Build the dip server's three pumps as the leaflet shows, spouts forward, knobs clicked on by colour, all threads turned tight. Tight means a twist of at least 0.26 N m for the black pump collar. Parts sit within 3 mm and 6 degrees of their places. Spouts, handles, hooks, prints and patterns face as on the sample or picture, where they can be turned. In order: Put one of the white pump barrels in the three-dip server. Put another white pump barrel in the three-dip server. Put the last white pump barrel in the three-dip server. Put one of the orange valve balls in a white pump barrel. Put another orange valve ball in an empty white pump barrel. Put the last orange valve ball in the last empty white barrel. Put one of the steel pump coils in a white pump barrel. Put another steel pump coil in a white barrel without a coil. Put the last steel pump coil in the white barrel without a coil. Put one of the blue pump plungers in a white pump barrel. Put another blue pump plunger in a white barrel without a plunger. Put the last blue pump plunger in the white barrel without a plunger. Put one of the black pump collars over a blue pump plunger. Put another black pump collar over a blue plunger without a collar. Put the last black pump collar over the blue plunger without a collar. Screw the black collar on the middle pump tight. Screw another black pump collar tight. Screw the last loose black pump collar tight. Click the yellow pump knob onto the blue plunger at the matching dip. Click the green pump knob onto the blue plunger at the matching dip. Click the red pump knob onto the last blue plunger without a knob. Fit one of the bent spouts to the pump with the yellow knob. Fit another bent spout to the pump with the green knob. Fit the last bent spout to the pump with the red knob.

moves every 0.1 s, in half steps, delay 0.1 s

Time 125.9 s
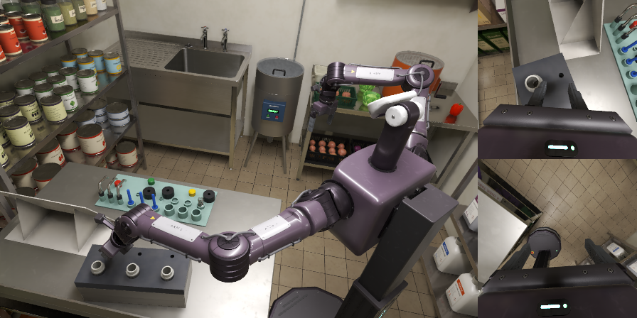C539 R605693549500600500582500557110e673617517 L407734409451584525547501588044e505661355

L570520586496516495500
L569518589496516495500
L570518586496516495500
L569518587496518495500
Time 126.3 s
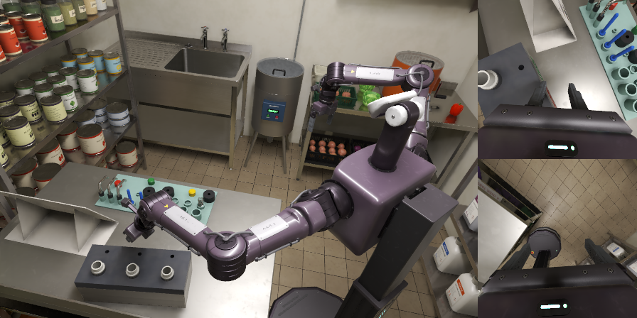C539 R605693549500600500582500557110e673617517 L422739429458586527557502582044e504664357

L568520585496518495500
L569518587496516495500
L569518587496516495500e480540547
L569518587496516495500e480534553
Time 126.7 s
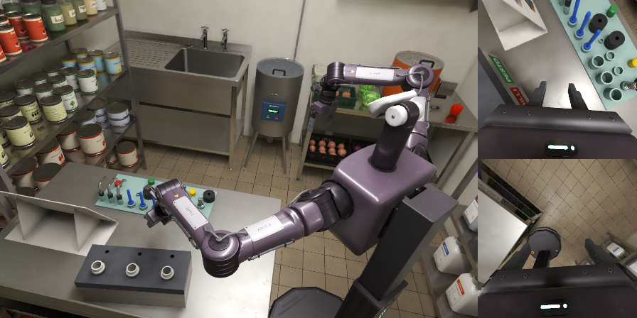C539 R604693549500600500582500557110e673617517 L436744448465589530567502574044e500671364

L569518587494516496500e481538559
L569518587494518496500
L569520587496516495500
L568518585496516495500
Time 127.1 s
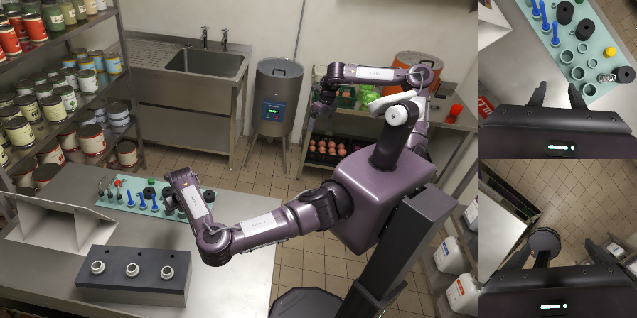C539 R605693549500600500582500557110e673617517 L451748468472591530576502564044e496679376

L570518584496516495500
L567518583497516497500
L564520580497516497500
L557520570497514497500
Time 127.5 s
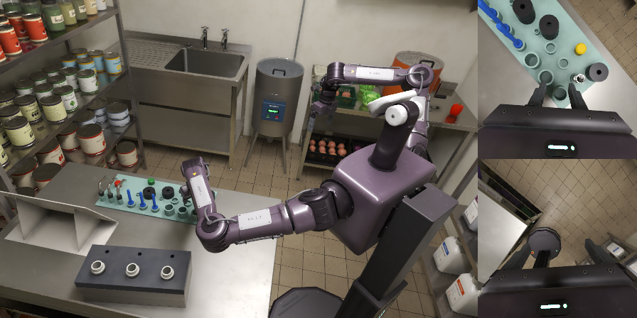C539 R605693549500600500582500557110e673617517 L465753487479593531584501555044e495687391

L545520553497510497500
L527518531497506499500
L513514515
L506508504
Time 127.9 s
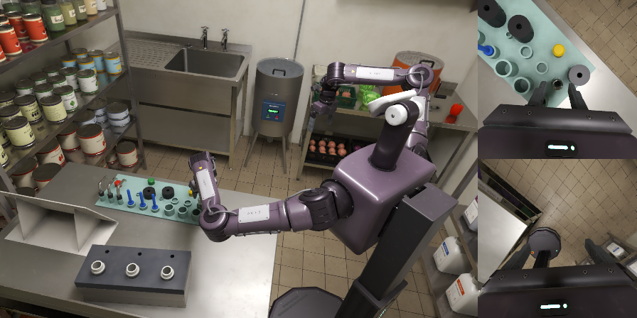C539 R605693550500600500582500557110e673617517 L473758498483594530587501549044e496691403

hold
hold
hold
hold
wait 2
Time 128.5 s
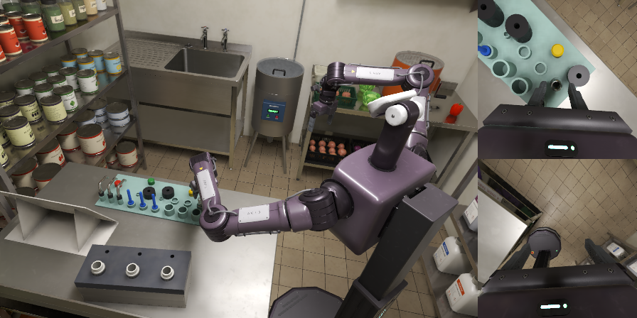C539 R605693550500600500582500557110e673617517 L473759498482594530587501549044e496691404

L499498498
hold
L501498497
L501498497500502500500
hold
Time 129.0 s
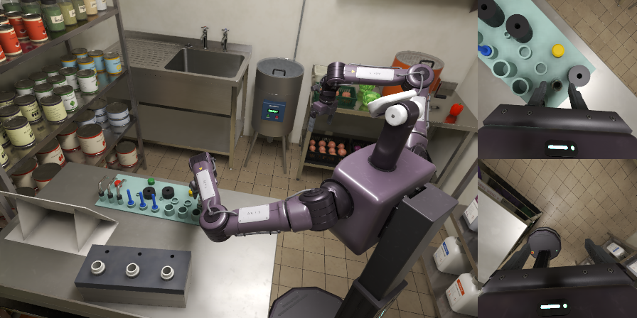C539 R605693550500600500582500557110e673617517 L472759498483594530587501549044e496691404

L502500499
L502508499
L504518499501500497500
L502524499
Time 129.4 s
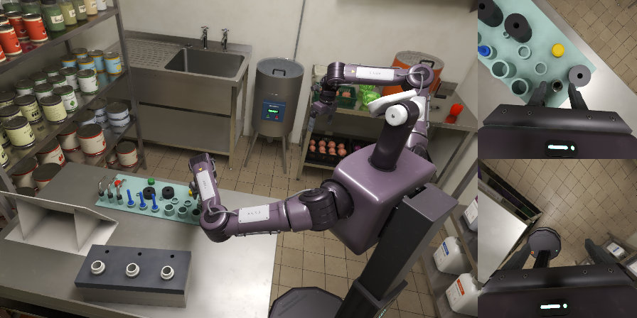C539 R605693550500600500582500557110e673617517 L472760498483594530588500548044e497692404

L502526499500500500500
L503524497
L501516497
hold
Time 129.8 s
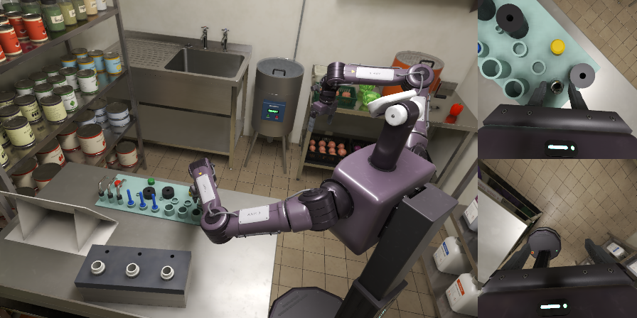C539 R605693550500600500582500557110e673617517 L473766498484594530588500548044e497694404

L502500499
L502498499500500500477
hold
hold
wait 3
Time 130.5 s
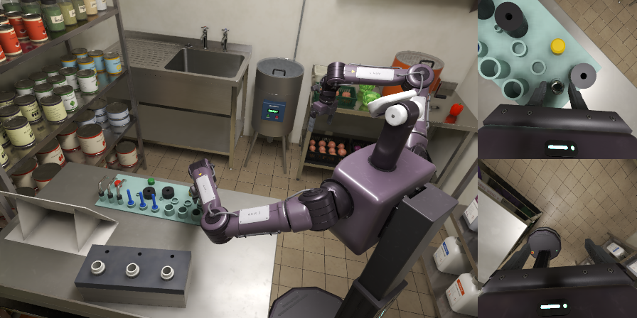C539 R605693550500600500582500557110e673617517 L472766498484594530588500548044e497694404

hold
hold
hold
hold
L501484497500500500495e495488504
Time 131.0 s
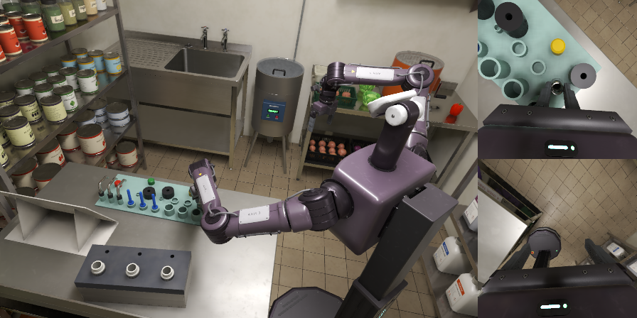C539 R605693550500600500582500557110e673617517 L472766498484594530588500548024e497694404

L501466497
L499442490
L495426478500498500500
L480426452500494500500
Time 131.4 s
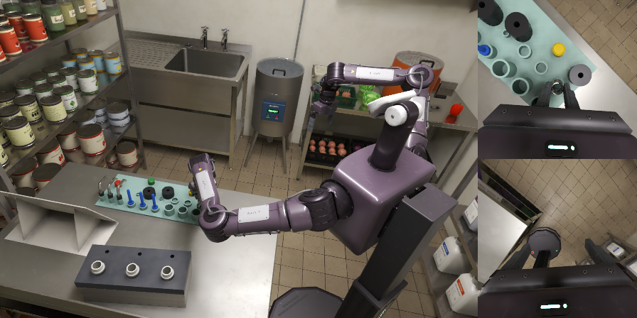C539 R605693550500600500582500557110e673617517 L472757497484594530588500548024e496691403

L468436428500490500500
L463450413500488500500
L461462406500488500500
L458468404500488500500
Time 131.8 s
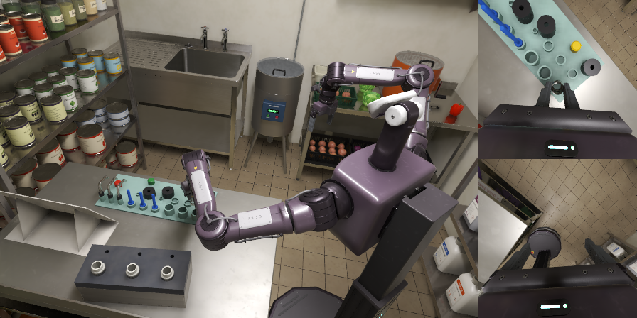C539 R605693549500600500582500557110e673617517 L465745481481594529584500555024e494684391

L458472404500486500500
L459474406500486500500
L459476406500486500500
L458474404500488500500
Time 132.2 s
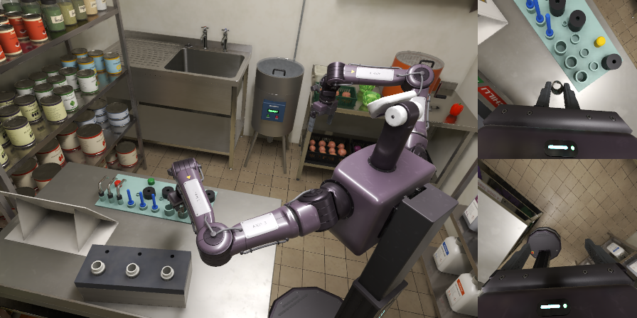C539 R605693549500600500582500557110e673617517 L454738457478594527577500564024e498674370

L458474404500488500500
L460474404500486500500
L460474404500486500500
L460474404498488501500
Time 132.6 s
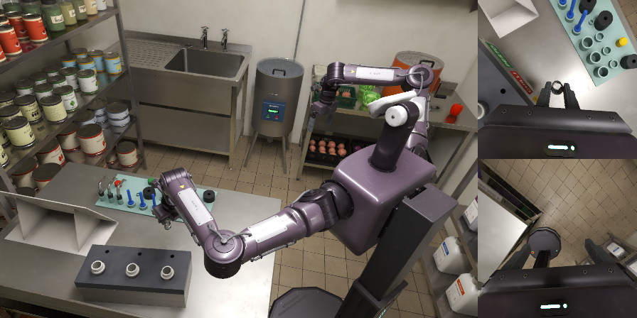C539 R604693549500600500582500557110e673617517 L446734438476594525571499571024e502667360

L458474404498488501500
L458474404500486500500
L460474404500486500500
L461474406500486500500e517484482
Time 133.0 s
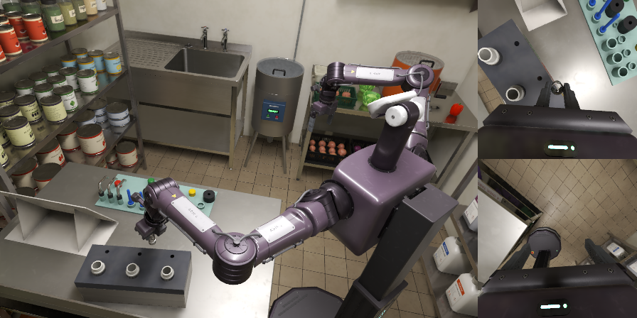C539 R604693549500600500582500557110e673617517 L436728417474594522563500578024e508658352

L462476409500488500500e511494488
L467484420498490501500
L475490437498490501500
L485500461
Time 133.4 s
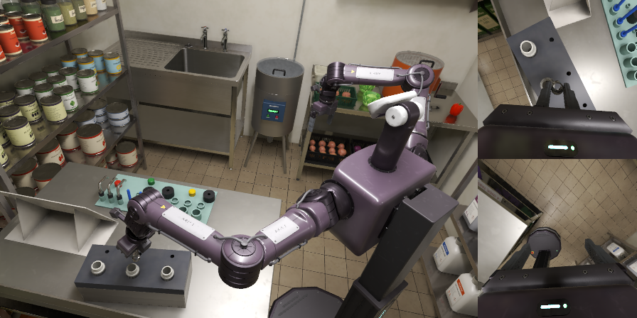C539 R604693549500600500582500557110e673617517 L428724398472594519556500583024e512655348

L493506479501498502500
L499504492501498502500
hold
L504498499
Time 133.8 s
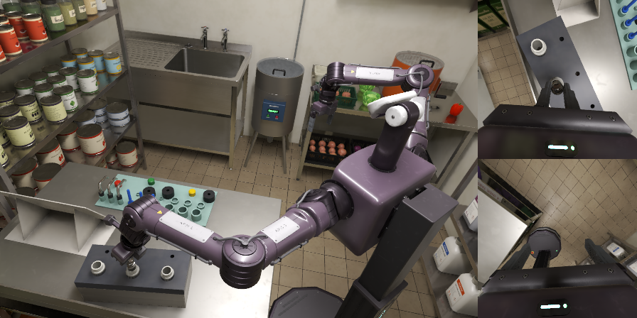C539 R604693549500600500582500557110e673617517 L426725394471594519554500584024e513654348

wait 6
L504498501
hold
hold
hold
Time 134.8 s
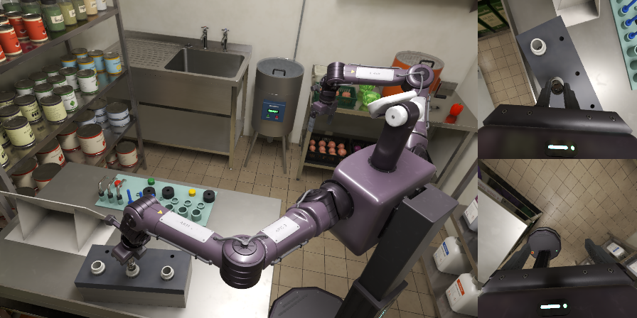C539 R604693549500600500582500557110e673617517 L426726394471594519554500584024e513654348

L504502499
L506508498
L504512499
L502510499
L504510499
